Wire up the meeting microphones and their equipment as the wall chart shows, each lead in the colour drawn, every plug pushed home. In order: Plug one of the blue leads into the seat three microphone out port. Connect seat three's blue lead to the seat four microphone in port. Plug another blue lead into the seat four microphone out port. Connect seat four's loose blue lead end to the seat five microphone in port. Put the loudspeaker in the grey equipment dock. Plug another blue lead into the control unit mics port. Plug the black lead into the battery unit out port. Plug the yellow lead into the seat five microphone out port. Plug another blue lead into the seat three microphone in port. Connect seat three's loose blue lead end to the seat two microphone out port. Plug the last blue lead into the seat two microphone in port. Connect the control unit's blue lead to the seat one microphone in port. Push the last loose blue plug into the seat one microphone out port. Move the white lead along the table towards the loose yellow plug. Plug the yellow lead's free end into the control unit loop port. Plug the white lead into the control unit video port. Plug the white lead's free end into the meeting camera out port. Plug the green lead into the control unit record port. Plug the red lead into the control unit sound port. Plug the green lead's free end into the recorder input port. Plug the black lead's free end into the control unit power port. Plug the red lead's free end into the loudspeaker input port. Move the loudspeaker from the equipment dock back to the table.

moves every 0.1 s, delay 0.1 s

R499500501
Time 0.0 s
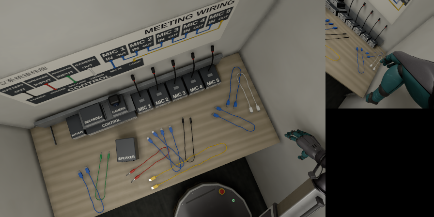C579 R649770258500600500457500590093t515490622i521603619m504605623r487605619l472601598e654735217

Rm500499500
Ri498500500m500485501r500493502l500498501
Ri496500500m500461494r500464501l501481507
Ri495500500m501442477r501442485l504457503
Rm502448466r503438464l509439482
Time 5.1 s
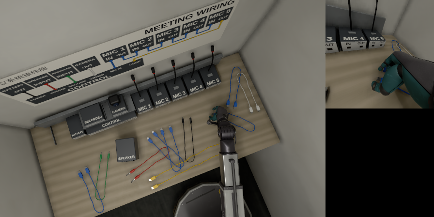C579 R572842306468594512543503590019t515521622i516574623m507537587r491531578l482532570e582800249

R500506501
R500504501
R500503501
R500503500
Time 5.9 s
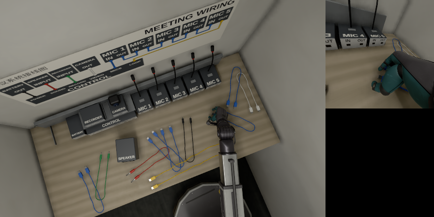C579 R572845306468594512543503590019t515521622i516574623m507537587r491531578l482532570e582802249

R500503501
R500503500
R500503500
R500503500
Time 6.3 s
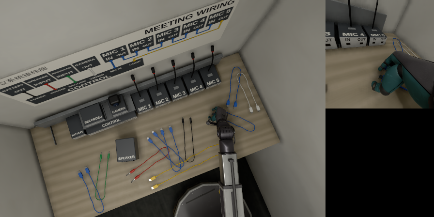C579 R572846306468594512543503590019t515521622i516574623m507537587r491531578l482532570e582803249

R500503501
R500503501
R500503500
R500504500
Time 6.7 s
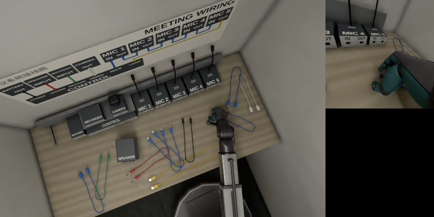C579 R572847306468594512543503590019t516521622i516574623m507537587r491531578l482532570e582804249

R500500501i499500500
Rt499499500i499500500
hold
hold
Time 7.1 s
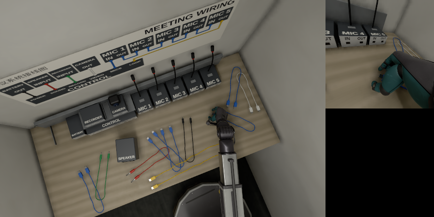C579 R572847306468594512543503590019t515521622i515574623m507537587r491531578l482532570e582804249

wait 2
Rt500503500i500496500
R502500500501499501500t500504499i501494499m500500499
R504500500t501518495i502481496m500499496r500499497l501500498
R506500499t502528490i504472492m500498496r500499496l502499496
R505499499t499496501i499506501m500500501r500501500l500501501
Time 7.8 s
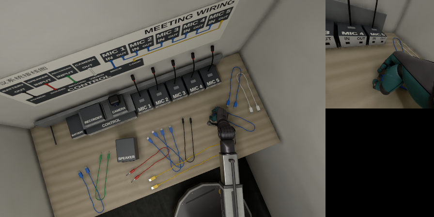C579 R573847306467594513542502591000t516536618i517557620m507536584r492531576l482532569e583804248

R505499499t499491504i498513503r500501501l500501502
R505500498t499485505r500501502
R505501498
R504500498
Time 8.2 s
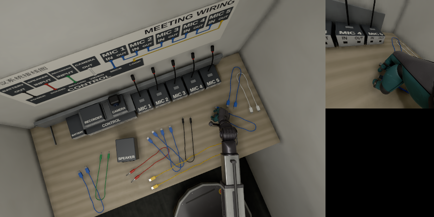C579 R575847305467594513542502591012t515526622i515569623m507536587r492532578l482532570e585804247

R504500499
R504500498
R504501498
R504500498
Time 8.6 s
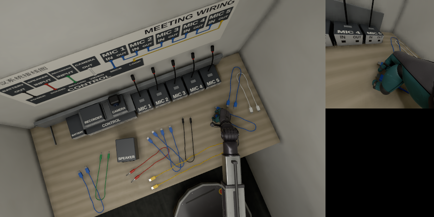C579 R577847304467594513542502591013t515525622i515570623m507536587r492532578l482532570e586804247

R505500499
R504500499
hold
hold
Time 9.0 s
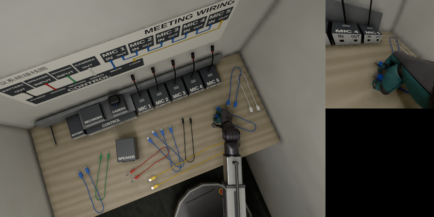C579 R578847304467594513542502591013t515525622i515570623m507536587r492532578l482532570e588804246

R500500500
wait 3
R501500500
R502500499500501500500
R503500498500502500500
R503501497500502500500
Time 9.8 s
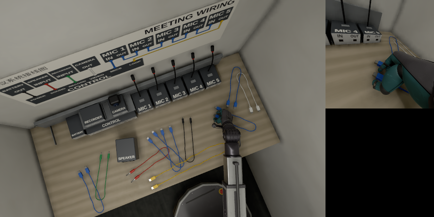C579 R579847303468594513544502590013t515525622i515570623m507536587r492532578l482532570e588804245

R504501497500502500500
R504500497
R503500498500501500500
R503500497500502500500
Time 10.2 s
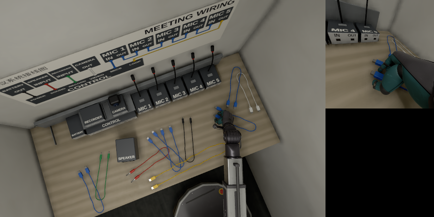C579 R581847302468594514545502589013t515525622i515570623m507536587r492532578l482532570e589804244

R503500498
R502500499
hold
hold
hold
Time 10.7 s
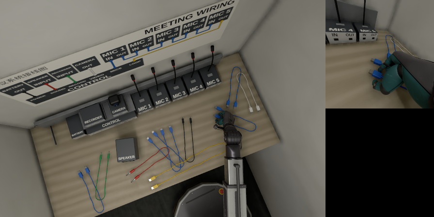C579 R582847301468594515547502588013t515525622i515570623m507536587r492532578l482532570e589804243

R499499500
hold
hold
R500500501
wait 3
Rt500504500i501495499
Rt500505500i501494499
Rt500505500
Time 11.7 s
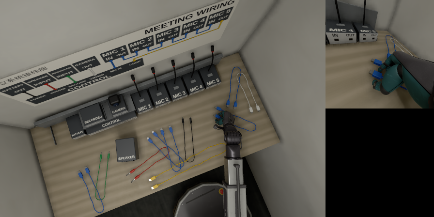C579 R582846301468594515547502588010t515527622i515567623m507536587r492532578l482532570e589804243

Rt500504500i500501500
Rt500504500
Rt500504500
Rt500504500i500506501
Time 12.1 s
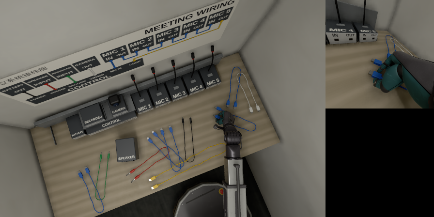C579 R582846301468594515547502588004t515532622i516566622m507536587r492532578l482532570e589804243

Rt500504500
Rt500504500
hold
Rt500504500
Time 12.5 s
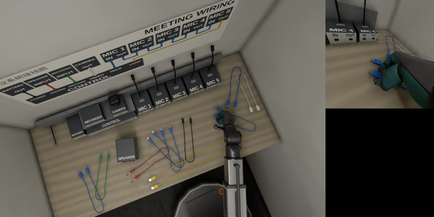C579 R582846301468594515547502588003t515536622i516572623m507536587r492532578l482532570e589804243

hold
Rt500503500
Rt499503500i499500500
Rt499503500
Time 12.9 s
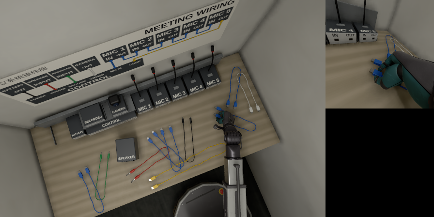C579 R582846301468594515547502588000t516539622i516572623m507537587r492532578l482532570e589804243

Rt500504500
Rt500504500
Rt500504498i501491499m500499498r500499499l501500500
Rt500502499i501494500m500499499l500500501
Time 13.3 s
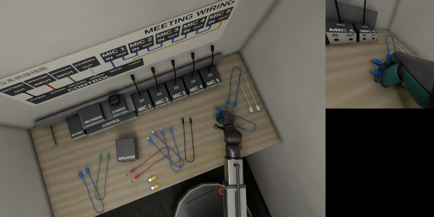C579 R582846301468594515547502588000t515540623i515571623m506537587r492532578l482532570e589804243

Ri500497500
Rt501514494i501488498m500499498r500500498l501500499
Rt503525488i504476494m500498496r500499496l502499496
Rt505532481i506467489
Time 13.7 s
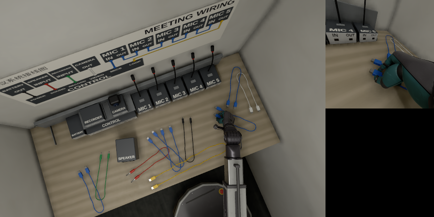C579 R582847301468594515547502588000t516541622i515567623m506537586r492531577l482532569e589804243

Rt504531482m500498496r500499496l502499496
Rm500498496r500499496l502499496
Rt504530483m500498496r500499496l501499496
Rm500498496r500499496l501499496
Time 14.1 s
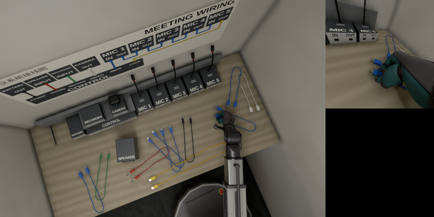C579 R582847301468594515547502588000t516541622i515567623m506536583r492530572l484530563e589804243

Rm500498496r500499496l501500497
Rm500499496r500499496l501500497
Rl501500503
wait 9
R499490500
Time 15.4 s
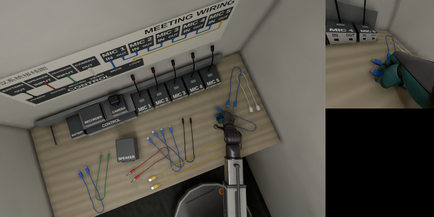C579 R582847301468594515547502588000t516541622i515567623m506535579r492528570l484529562e589804243

R497479499500501499500
R486473497500507499500
R473473496500512499500
R459480498501516499500
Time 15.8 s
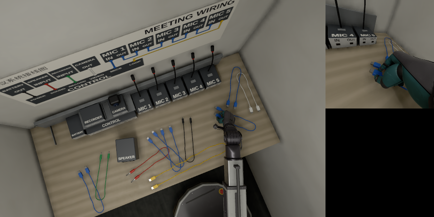C579 R578838300470594517552502585000t516541622i515567623m506535579r492528570l484529562e582796242

R450490501501518499500
R445497504501519499500
R445500507501519499500
R446505512501519499500
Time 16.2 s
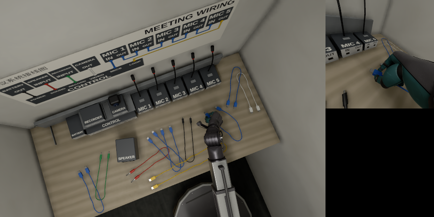C579 R558834301477594525572499569000t516541622i515567623m506535579r492528570l484529562e556794244

R449509517501519499500
R459514524500517500500
R468516529500515500500
R478515530500512500500
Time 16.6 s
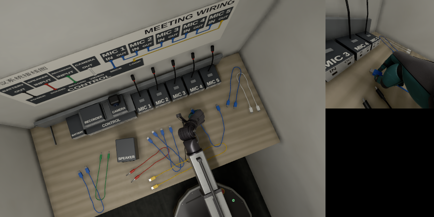C579 R539838308485594531588498548000t516541622i515567623m506535579r492528570l484529562e532798256

R485511527500508499500
R491507521500504500500
R495504515
hold
